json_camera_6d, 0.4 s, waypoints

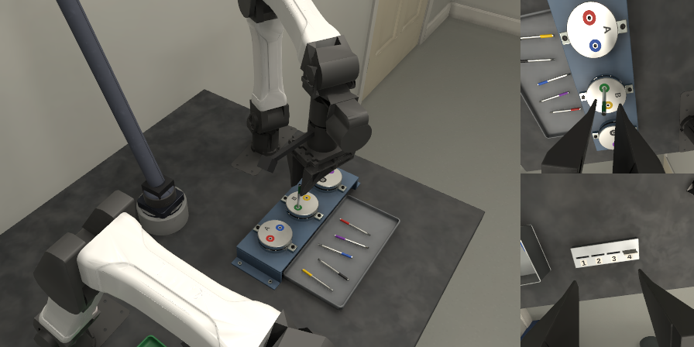R -16 325 619, -3 69 72, 53 -60 59, 75. L 73 24 941, -1 71 70, -54 -60 60, 26. Camera 780, 0 -72 -69
{"right": {"position": [-0.016, 0.325, 0.619], "rotation": [-0.845, -0.403, 0.353, 0.535, -0.602, 0.593], "gripper": 0.075}, "left": {"position": [0.073, 0.024, 0.941], "rotation": [-0.845, 0.367, -0.390, -0.535, -0.596, 0.599], "gripper": 0.026}}

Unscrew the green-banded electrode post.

{"right": {"position": [-0.016, 0.325, 0.619], "rotation": [-0.845, -0.402, 0.353, 0.534, -0.602, 0.593], "gripper": 0.075}, "left": {"position": [0.075, 0.022, 0.938], "rotation": [-0.967, -0.183, 0.176, 0.253, -0.666, 0.702], "gripper": 0.026}}
